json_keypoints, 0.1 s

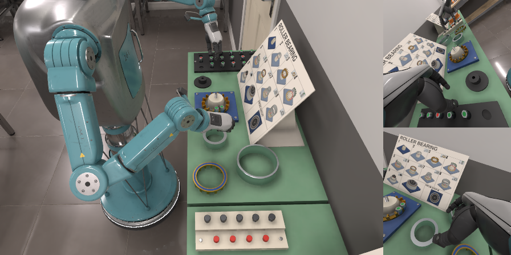R 419 -225 976, 0 43 -90, 100 0 0, 42, tips 15 7 124, 15 86 125, 7 44 74. L 431 230 952, 0 0 -100, -46 89 0, 19, tips 15 -23 125, 15 -70 125, 7 -43 74. Base. Camera 357 -808 1637, -3 67 -75, 100 0 -4
{"right": {"points": [418.6, -276.3, 1084.4, 387.6, -225.2, 975.7, 450.0, -225.1, 975.9], "thumb": [14.8, 7.3, 124.3], "index": [14.8, 85.7, 125.3], "middle": [6.6, 43.7, 74.2]}, "left": {"points": [431.1, 230.2, 1071.7, 421.7, 247.3, 951.7, 439.6, 212.5, 951.8], "thumb": [15.3, -22.8, 124.7], "index": [15.1, -70.5, 125.4], "middle": [6.6, -43.4, 73.8]}, "base": [0.0, 0.0, 0.000]}

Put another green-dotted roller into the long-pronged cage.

{"right": {"points": [418.8, -276.2, 1084.3, 387.8, -225.2, 975.6, 450.1, -225.1, 975.8], "thumb": [14.8, 7.4, 124.3], "index": [14.7, 85.9, 125.3], "middle": [6.6, 43.9, 73.7]}, "left": {"points": [429.3, 261.8, 1047.2, 419.1, 278.2, 927.1, 438.6, 244.5, 927.2], "thumb": [15.6, -22.4, 124.1], "index": [14.9, -70.1, 125.4], "middle": [6.5, -43.5, 74.0]}}
